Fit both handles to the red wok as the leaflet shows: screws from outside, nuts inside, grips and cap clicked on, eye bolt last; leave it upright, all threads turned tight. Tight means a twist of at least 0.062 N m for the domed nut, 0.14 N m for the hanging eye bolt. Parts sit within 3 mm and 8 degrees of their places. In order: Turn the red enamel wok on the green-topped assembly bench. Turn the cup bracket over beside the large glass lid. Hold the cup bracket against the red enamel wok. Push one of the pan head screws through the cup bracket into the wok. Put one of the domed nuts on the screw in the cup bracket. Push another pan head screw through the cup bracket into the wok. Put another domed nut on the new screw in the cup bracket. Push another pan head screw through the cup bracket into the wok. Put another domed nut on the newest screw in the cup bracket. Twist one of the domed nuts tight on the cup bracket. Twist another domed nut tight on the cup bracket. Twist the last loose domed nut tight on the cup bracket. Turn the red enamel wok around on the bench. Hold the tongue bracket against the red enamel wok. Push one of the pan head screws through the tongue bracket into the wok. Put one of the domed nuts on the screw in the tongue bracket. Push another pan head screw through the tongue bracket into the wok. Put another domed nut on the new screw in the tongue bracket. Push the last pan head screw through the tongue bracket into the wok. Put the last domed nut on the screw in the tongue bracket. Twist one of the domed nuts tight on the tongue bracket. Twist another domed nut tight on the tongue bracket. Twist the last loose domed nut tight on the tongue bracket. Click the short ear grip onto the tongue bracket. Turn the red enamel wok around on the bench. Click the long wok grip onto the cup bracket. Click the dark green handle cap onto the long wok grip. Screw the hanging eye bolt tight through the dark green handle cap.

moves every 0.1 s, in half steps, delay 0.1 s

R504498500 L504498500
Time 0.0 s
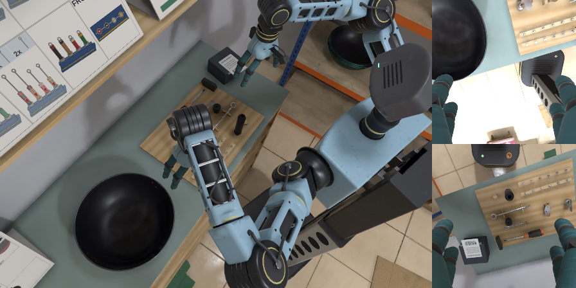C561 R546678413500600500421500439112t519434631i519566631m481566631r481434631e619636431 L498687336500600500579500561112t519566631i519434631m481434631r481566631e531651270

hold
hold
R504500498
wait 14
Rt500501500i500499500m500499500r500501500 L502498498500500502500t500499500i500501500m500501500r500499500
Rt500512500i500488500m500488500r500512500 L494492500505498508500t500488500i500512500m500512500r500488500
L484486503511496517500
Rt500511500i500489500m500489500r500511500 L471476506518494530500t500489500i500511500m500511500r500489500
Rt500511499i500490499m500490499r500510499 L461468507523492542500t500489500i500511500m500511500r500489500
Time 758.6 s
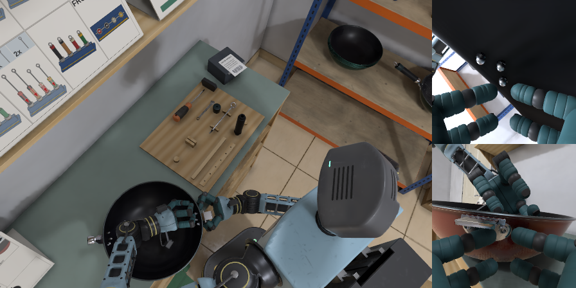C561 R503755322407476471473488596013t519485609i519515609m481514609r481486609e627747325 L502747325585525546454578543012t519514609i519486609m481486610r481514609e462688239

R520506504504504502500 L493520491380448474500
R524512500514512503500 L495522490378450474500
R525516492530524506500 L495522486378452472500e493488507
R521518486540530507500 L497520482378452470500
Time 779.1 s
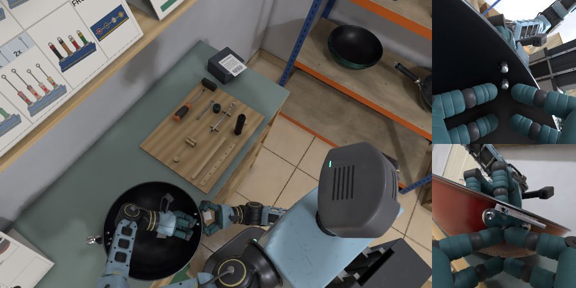C561 R503757319404477484494462592000t519493610i519508609m481506611r481493612e627744312 L504755312592539499535418456012t519514609i519486609m481486609r481514609e461695247

L512476499368444467500
L510478505366444467500
L507478509366444469500
L507482513366446469500
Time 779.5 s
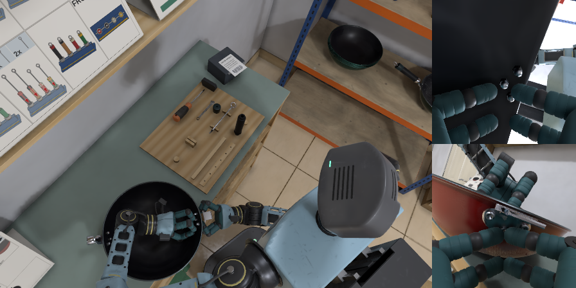C561 R503757319404477484494462592000t519493610i519508609m481506611r481493612e627744312 L505752312597525504524405522012t519514609i519486609m481486609r481514609e461695246

L505484516366448473500
L503486518364454473500
L502490520364460475500e498486496
L500494522362464471500e495488508
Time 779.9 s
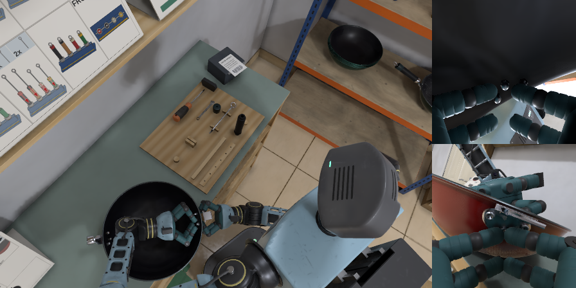C561 R503757319404477484494462592000t519493610i519508609m481506611r481493612e627744312 L506749315597517519490454588012t519514609i519486609m481486609r481514609e462694243

L498500524362466467500e493490517
L494504522364464465500e495494514
L494508520367460463500
L493512515367452463500
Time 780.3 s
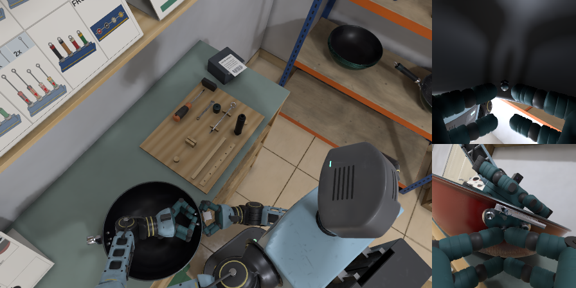C561 R503757319404477484494462592000t519493610i519508609m481506611r481493612e627744312 L505748318595517525471530591012t519514609i519486609m481486609r481514609e461692245

L493514511366448465500
L493518507366444467500
L494518505366444469500
L494520502366442469500
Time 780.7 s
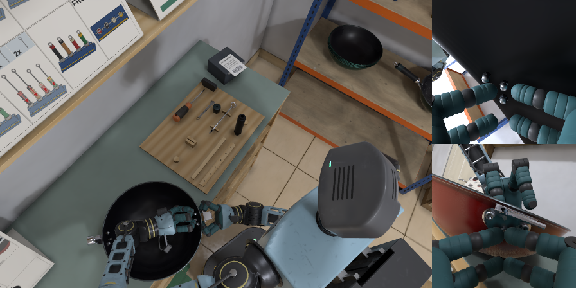C561 R503757319404477484494462592000t519493610i519508609m481506611r481493612e627744312 L504751321590522537465587536012t519514609i519486609m481486609r481514609e461690242

L494520496368442469500
L495518490368442469500
L497516486368444469500
L499514484364446471500
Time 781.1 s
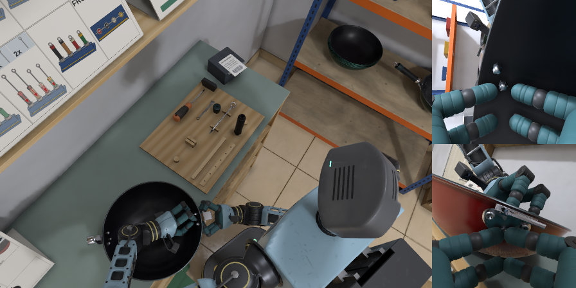C561 R503757319404477484494462592000t519493610i519508609m481506611r481493612e627744312 L502755321583537543482589458012t519514609i519486609m481486609r481514609e463687238

L503512482360450473500
L505508482356454472500e483486535
L508506479352460472500e477488558
L507502483376468476500e479494561
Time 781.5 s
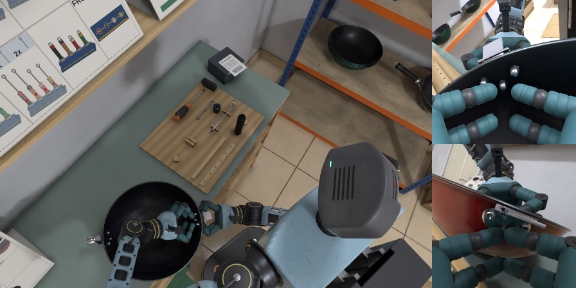C561 R503757319404477484494462592000t519493610i519508609m481506611r481493612e627744312 L502757318579552531513535407012t519514609i519486609m481486609r481514609e462685238

L505502488419482485500
L504498494460492493500
hold
hold
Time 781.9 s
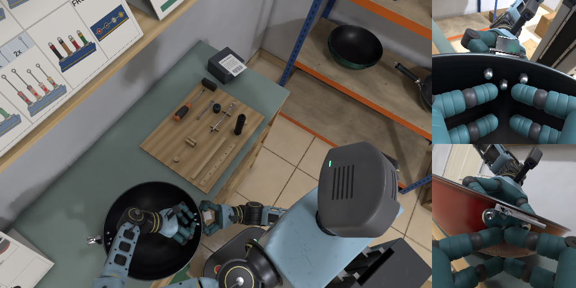C561 R503757319404477484494462592000t519493610i519508609m481506611r481493612e627744312 L503758315583555512527480406012t519514609i519486609m481486609r481514609e460684245

hold
hold
Lt500495500i500505500m500505500r500495500
hold
Li500505500m500505500r500495500
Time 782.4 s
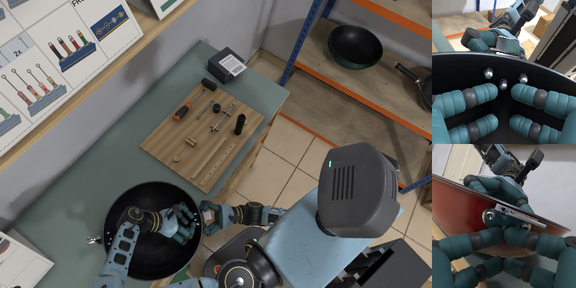C561 R503757319404477484494462592000t519493610i519508609m481506611r481493612e627744312 L503758315583555511527478406010t519513609i519487609m481487609r481513609e460684246

Lt500495500i500505500m500505500r500495500
L502500500t500495500i500505500m500505500r500495500
L502500502508500503500t500495500i500500499m500505500
L501500508547510510500t500499498i500504496m500503497r500497497
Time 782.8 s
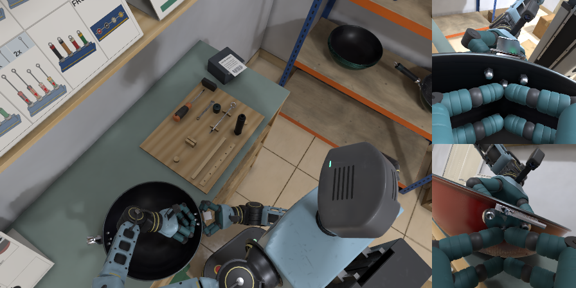C561 R503757319404477484494462592000t519493610i519508609m481506611r481493612e627744312 L503758315583555511527478406000t519507609i519492610m481493609r481507609e460684246

L501500514591520519500
L501496518624530526500
L501494518640536529500t500496498i500507497m500505497r500495497
L503490518642542530500
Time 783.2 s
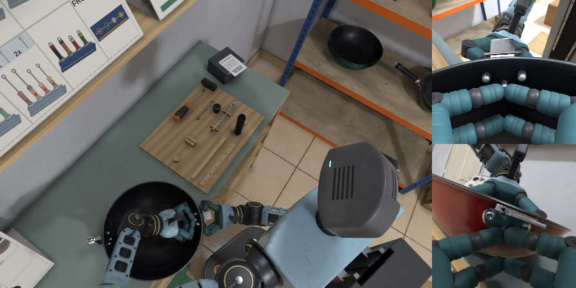C561 R503757319404477484494462592000t519493610i519508609m481506611r481493612e627744312 L502758317580554525519517403000t519507608i519493608m481494608r481506608e461685240

L503486518640548529500
L507484517636554531500i500507496m500506497r500494497
L509482513634556533500t500496497m500506496r500494496
L509480509634556533500t500495496i500508494m500507495r500493495
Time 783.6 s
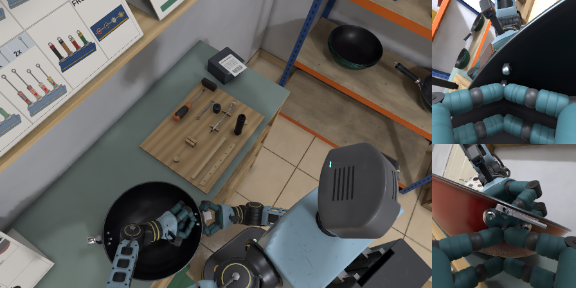C561 R503757319404477484494462592000t519493609i519508609m481506611r481493612e627744312 L502755321582540542490581442000t519507609i519493609m481494609r481506608e463687237

L512480505634554531500e492518529
L512480499636556531500t500494496i500509494m500508494r500492494e491518533
L512480495636556531500e491518535
L513482491636556533500t500494495i500510492m500509493r500491493
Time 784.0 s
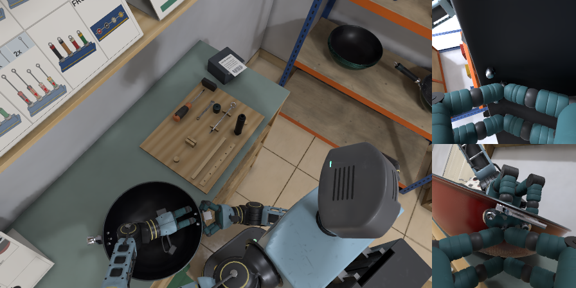C561 R503757319404477484494462592000t519493609i519508609m481506611r481493612e627744312 L504752322589525539467593517000t519507609i519493609m481494609r481505608e462690241

L513484487634552535500
L513488483633546537500t500493494i500512491m500510492r500490492
L512490479635540537500
L512496477638536535500
